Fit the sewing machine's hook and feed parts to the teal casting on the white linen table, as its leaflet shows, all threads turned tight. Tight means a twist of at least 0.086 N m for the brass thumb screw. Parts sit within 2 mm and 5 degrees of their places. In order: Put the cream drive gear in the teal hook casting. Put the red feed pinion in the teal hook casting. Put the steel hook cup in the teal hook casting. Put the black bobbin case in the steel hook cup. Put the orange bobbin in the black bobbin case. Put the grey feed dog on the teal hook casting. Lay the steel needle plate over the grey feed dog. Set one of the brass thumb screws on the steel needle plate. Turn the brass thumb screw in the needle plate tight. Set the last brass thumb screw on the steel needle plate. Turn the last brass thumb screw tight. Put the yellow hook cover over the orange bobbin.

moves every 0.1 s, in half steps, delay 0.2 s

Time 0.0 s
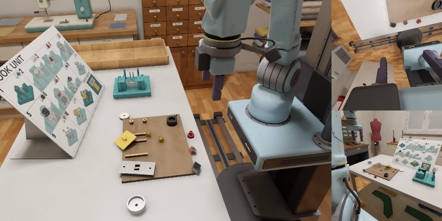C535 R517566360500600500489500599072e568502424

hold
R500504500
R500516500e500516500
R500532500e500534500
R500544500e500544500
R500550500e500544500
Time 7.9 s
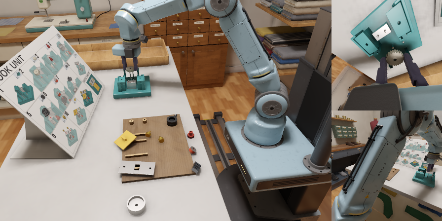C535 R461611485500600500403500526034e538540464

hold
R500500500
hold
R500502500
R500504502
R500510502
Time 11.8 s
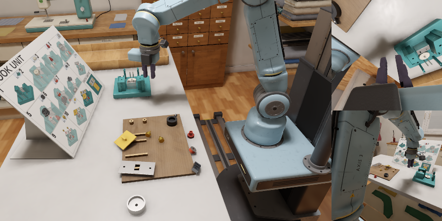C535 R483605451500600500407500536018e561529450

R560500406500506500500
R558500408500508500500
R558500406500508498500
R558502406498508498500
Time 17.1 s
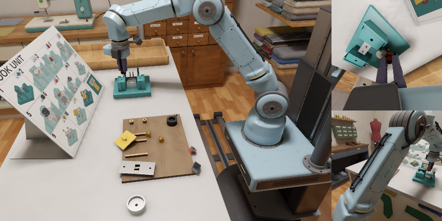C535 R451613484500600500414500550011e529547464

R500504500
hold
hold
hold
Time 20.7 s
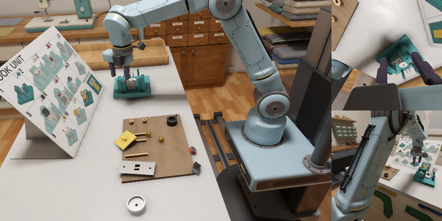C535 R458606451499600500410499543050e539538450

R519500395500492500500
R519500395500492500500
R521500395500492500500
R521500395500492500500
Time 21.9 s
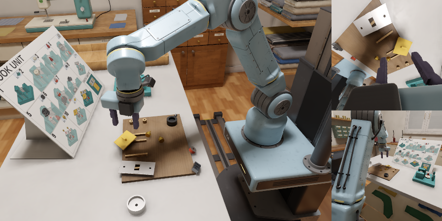C535 R471606381500600500404500527050e539542424

R519502395500492500500
R521512397500492500500
R519528401500492500500
R514548418500494500500
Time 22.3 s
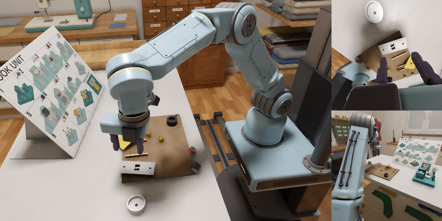C535 R475606357500600500402500521050e536549411

R510568444500494500500
R505566470498494500500
R502548488
R500526498
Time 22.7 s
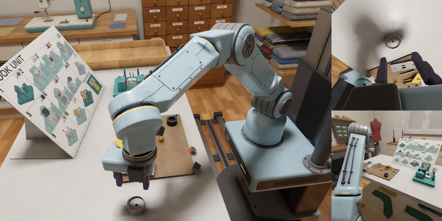C535 R479618342500600501401500516050e532556402

hold
R500502500
hold
hold
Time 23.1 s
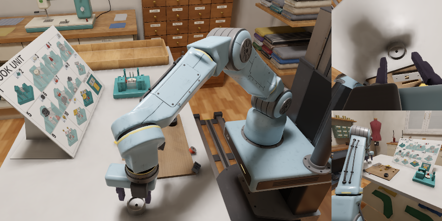C535 R479623341500600500401500515050e532557402

R500510502
R498520502
R498524502
R498520500
R500512500
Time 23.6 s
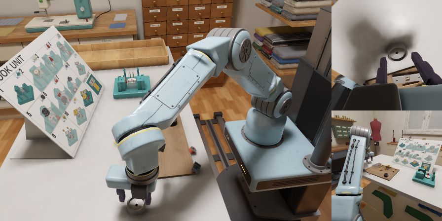C535 R478626341500600500401500515050e531557401

hold
hold
R500500500500498500491
hold
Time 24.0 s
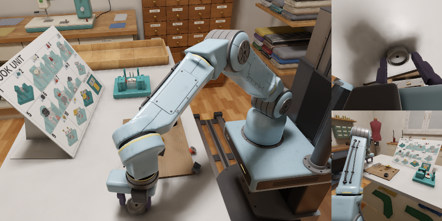C535 R478628341500600500401500515050e531558401

hold
hold
R500498500
R500486500500500500497
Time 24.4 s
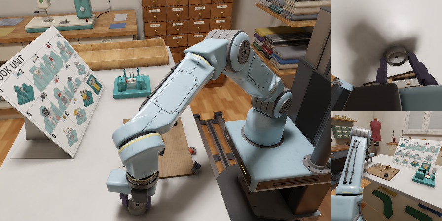C535 R478628341500600500401500514044e531558401

R498470502
R498444510
R497424522
R495422550
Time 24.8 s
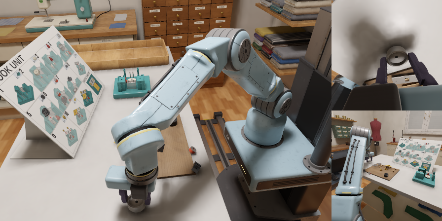C535 R478622342500600500401500514044e532556402

R492436576
R491458596500498500500
R489480604
R487492610
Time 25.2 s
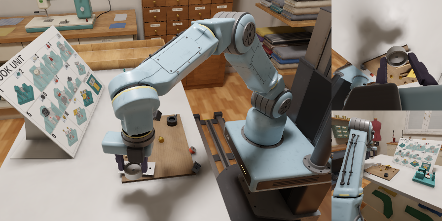C535 R477608357500600500401500514044e536547413

R487498610500498500500
R487500608
R487500610
R489498610
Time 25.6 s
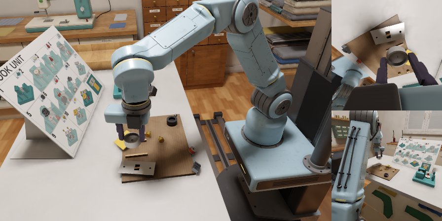C535 R474607382500600499401500513044e541540427

R489498610500498500500
R487500608
R487500608
R487500608
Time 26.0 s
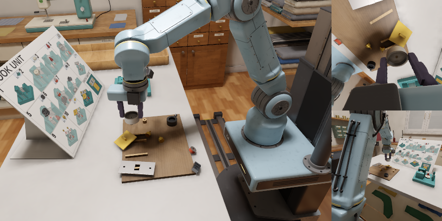C535 R471607406500600499401500511044e545536438

R487498608
R487498610502498500500
R489500608
R489500608500498500500
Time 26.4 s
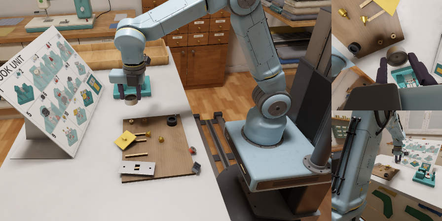C535 R468607430500600499401500511044e546534446

R487500608
R487500610
R487500608
R489498608500498500500
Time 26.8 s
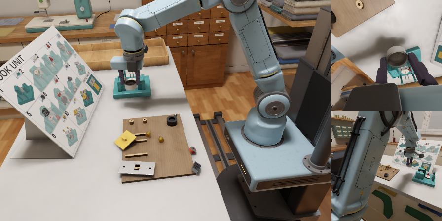C535 R466607455500600499400500510044e545535454

R487500608
R489512600
R490522584
R493526550
